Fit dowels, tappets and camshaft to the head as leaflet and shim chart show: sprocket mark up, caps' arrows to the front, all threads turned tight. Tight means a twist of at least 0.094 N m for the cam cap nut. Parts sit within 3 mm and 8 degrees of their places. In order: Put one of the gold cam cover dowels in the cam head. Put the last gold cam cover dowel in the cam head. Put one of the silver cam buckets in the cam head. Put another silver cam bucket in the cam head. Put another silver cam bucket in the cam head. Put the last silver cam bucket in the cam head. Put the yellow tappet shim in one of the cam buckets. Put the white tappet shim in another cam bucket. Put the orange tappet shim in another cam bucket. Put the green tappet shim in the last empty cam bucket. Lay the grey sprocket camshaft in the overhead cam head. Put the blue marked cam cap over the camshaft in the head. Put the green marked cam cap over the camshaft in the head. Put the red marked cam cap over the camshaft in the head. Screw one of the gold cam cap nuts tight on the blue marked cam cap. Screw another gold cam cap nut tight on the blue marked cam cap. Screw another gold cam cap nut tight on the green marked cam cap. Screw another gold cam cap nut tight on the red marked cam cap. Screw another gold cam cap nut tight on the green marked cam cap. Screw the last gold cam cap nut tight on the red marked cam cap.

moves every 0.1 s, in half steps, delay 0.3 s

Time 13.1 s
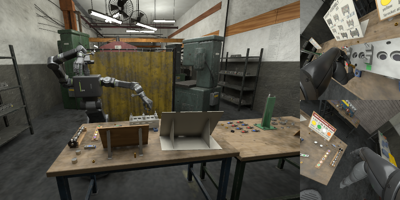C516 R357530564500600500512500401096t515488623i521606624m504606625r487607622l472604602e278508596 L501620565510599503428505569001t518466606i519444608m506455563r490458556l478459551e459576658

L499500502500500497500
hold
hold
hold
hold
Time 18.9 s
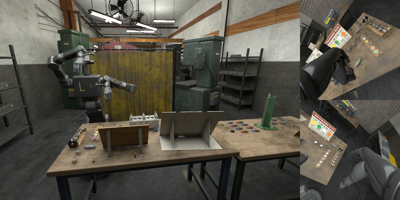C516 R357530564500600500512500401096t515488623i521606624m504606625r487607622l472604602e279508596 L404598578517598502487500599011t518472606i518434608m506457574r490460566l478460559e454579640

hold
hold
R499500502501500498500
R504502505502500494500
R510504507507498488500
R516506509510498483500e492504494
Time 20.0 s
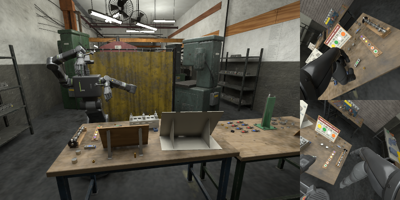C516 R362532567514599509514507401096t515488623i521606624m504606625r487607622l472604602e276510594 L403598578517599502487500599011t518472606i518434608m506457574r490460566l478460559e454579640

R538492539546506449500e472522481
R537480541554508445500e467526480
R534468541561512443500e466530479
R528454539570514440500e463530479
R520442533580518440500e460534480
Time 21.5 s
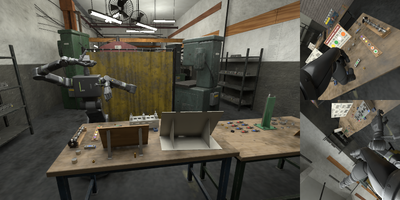C516 R373495571576436511564576504096t515488623i521606624m504606625r487607622l472604602e248533582 L403598578517599502487500599011t518472606i518434608m506457574r490460566l478460559e454579640

R396566379624524448500
R395594390620526450500
R394618405620528450500e452544514
R395634426613532453500e455540516
R396648449609536455500e454532521
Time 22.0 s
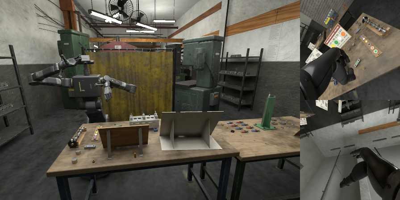C516 R348500536538448423591507540096t515488623i521606624m504606625r487607622l472604602e236545583 L403598578517599502487500599011t518472606i517434608m506457574r490460566l478460559e454579640

R397654470601540459500e459530521
R397648490593544463500
R398640509587546468500
R399630521580548473500
R403614532570550480500e466510525
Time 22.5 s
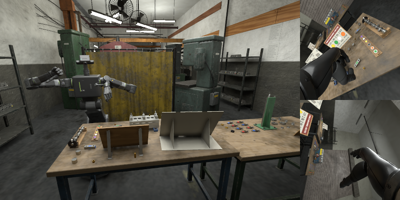C516 R318542518503540408583448480096t515488623i521606624m504606625r487607622l472604602e222557589 L403598578517599502487500599011t518472606i518434608m506457574r490460566l478460559e454579640

R407600540562550484500
R412584547555546487500
R419570547547542491500
R429556547540540493500
R438548546535536497500
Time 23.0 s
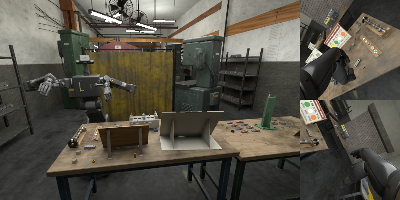C516 R292576527487588454550465421096t515488623i521606624m504606625r487607622l472604602e213562596 L403598578517599502487500599011t518472606i518434608m506457574r490460566l478460559e454579640

R449536541528530499500
R461528535523522500500
R471520528517518500500
R479512522513512500500
R489504512507508500500
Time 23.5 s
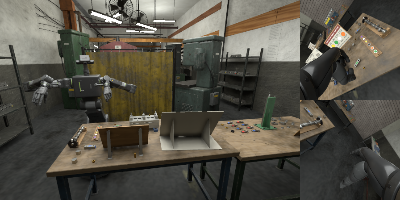C516 R276590539483598489520492402096t515488623i521606624m504606625r487607622l472604602e208563601 L403598578517599502487500599011t518472606i518434608m506457574r490460566l478460559e454579640

hold
R500498500
hold
R499498502
hold
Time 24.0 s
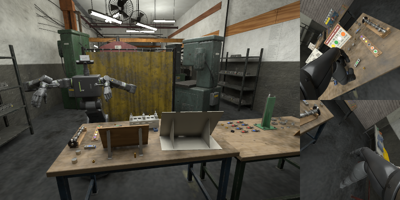C516 R272592543483598498512500401096t515488623i521606624m504606625r487607622l472604602e207563601 L403598578517599502487500599011t518472606i518434608m506457574r490460566l478460559e454579640

B500499502
B500495507
B499490514
B499485521
B499480528
B499476534
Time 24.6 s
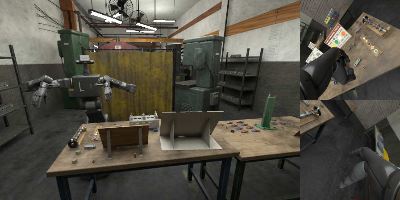C516 R273592542483598497514500401096t515488623i521606624m504606625r487607622l472604602e207563599 L404599579517599502485500599011t518472606i518434608m506457574r490460566l478460559e453579643

B498471541
B498467547
B498464552
B499460557
B499455563
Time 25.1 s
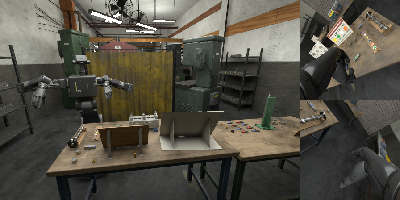C516 R277592535483598495528500404096t515488623i521606624m504606625r487607622l472604602e203563582 L401598590516599505472500596011t518472606i518434608m506457574r490460566l478460559e441579660

B499453567
B499450571
B499447575
R498500499 B499446577
B499444580
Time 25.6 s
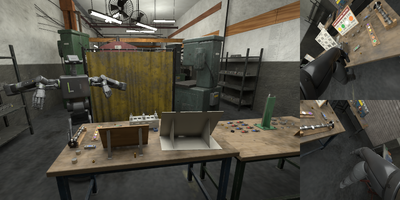C516 R285592525485598491548500412096t515488623i521606624m504606625r487607622l472604602e203563559 L394598605515599508452500588011t518472606i518434608m506457574r490460566l478460559e422579679

B499442583
B500441583
B500440585
B499442583
B499441584
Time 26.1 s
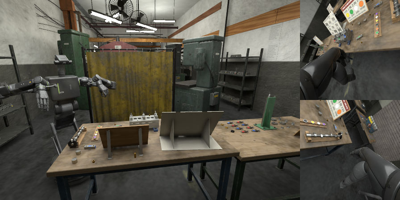C516 R301592514488598487574500433096t515488623i521606624m504606625r487607622l472604602e214563515 L378598626512599512425500567011t518472606i518434608m506457574r490460566l478460559e376579706

B500443581
B500444580
B499445579
B499447575
B499449573
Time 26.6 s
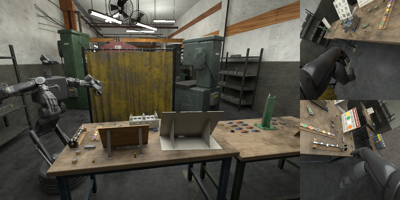C516 R319592508493598484591500459096t515488623i521606624m504606625r487607622l472604602e236563483 L358598638507599515408500540011t518472606i518434608m506457574r490460566l478460559e330579714

B499453567
B498455564
B498458559
B499463553
B499467547
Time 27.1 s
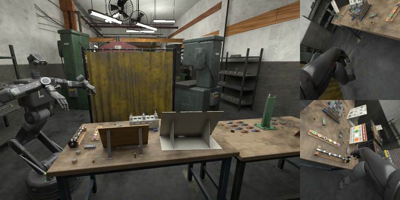C516 R335592508498598483599500485096t515488623i521606624m504606625r487607622l472604602e262563462 L338598644503599517401500514011t518472606i517434608m506457574r490460566l478460559e291579710

B499470543
B499475536
B499480529
B499485522
B499489515
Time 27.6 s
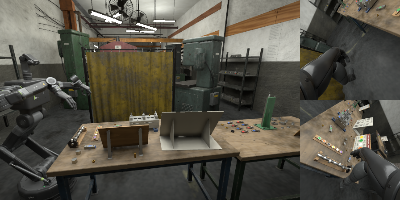C516 R346592510501599483600500502096t515488623i521606624m504606625r487607622l472604602e282563452 L325598644500598517400500497011t518472606i517434608m506457574r490460566l478460559e267579701

B499494508
B499497503
B499496502
B498492504
B497488506
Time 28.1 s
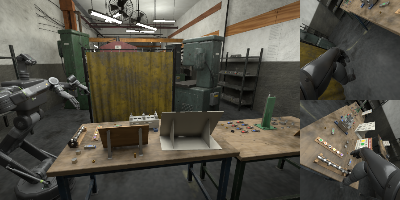C516 R349592511501598483600500507096t515488623i521606624m504606625r487607622l472604602e288563450 L321598644499598517400500492011t518472606i518434608m506457574r490460566l478460559e261579698

B496483508
B495478510
B493473512
B492469514
B492465516
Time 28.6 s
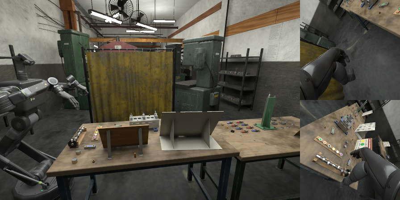C516 R349592507502598483599500510096t515488623i521606624m504606625r487607622l472604602e289563443 L318598639498599517401500489011t518472606i517434608m506457574r490460566l478460559e256579691

B491462518
B490457520
B489454522
B489450524
B488447525
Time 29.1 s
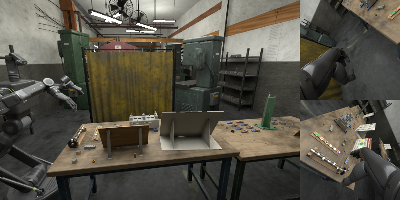C516 R350592495503598483599500516096t515488623i521606624m504606625r487607622l472604602e294563428 L310598625497599517401500483011t518472606i518434608m506457574r490460566l478460559e245579673

B487444526
B487442527
B486439528
B486437529
B485434531
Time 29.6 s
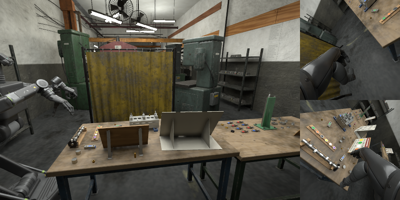C516 R352592477505598483597500526096t515488623i521606624m504606625r487607622l472604602e304563405 L300598602496599516404500474011t518472606i518434608m506457574r490460566l478460559e231579644

B485434531
B485431532
B485430533
B484430533
B484430533
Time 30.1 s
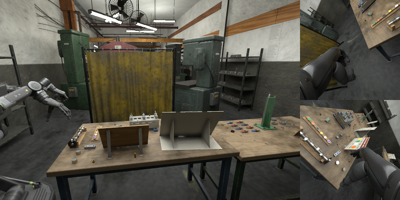C516 R358592456507598484593500537096t515488623i521606624m504606625r487607622l472604602e319563378 L292598574494599516407500463011t518472606i518434608m506457574r490460566l478460559e218579607

B484428534
B484429533
B484429533
B485429533
B485431532
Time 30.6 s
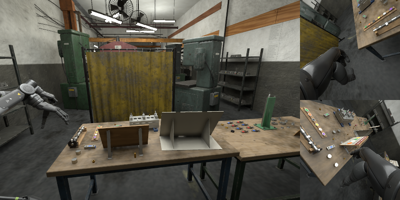C516 R367592434509598485587500548096t515488623i521606624m504606625r487607622l472604602e337563352 L286598542492599515413500451011t518472606i518434608m506457574r490460566l478460559e209579566

B485432532
B485433531
B485436530
B486437530
B486439529
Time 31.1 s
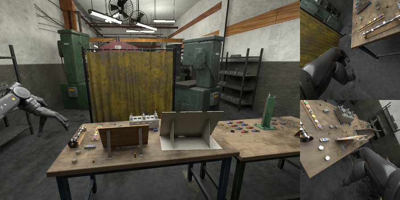C516 R378592413510598486581500559096t515488623i521606624m504606625r487607622l472604602e359563329 L285598511490599514419500441011t518472606i518434608m506457574r490460566l478460559e205579526

B487442527
B488446525
B488448524
B488451523
B490456521
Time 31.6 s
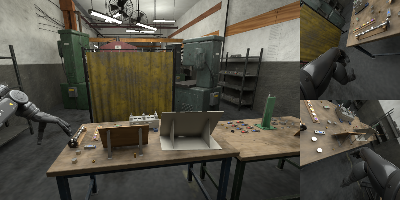C516 R390592397512599487574500567096t515488623i521606624m504606625r487607622l472604602e380563311 L287598484489598513426500433011t518472606i518434608m506457574r490460566l478460559e206579491

B491459519
B491462517
B492467515
B493471514
B494475512
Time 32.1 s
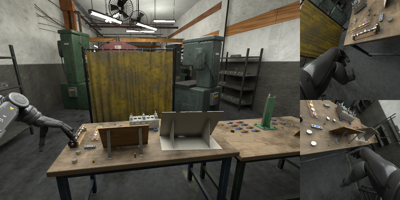C516 R400592386513599488569500573096t515488623i521606624m504606625r487607622l472604602e396563299 L290598465488598512432500427011t518472606i518434608m506457574r490460566l478460559e209579465

B495480509
B496484507
B497488506
B498493504
B500497503
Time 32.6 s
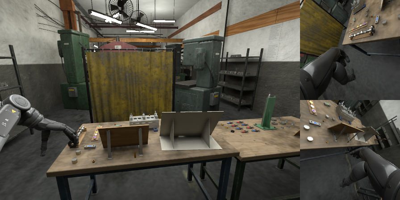C516 R405592380513599489566500575096t515488623i521606624m504606625r487607622l472604602e405563294 L292598455487598511435500424011t518472606i518434608m506457574r490460566l478460559e211579451

B504494510
B510485525
B517475541
B524467554
B528463563
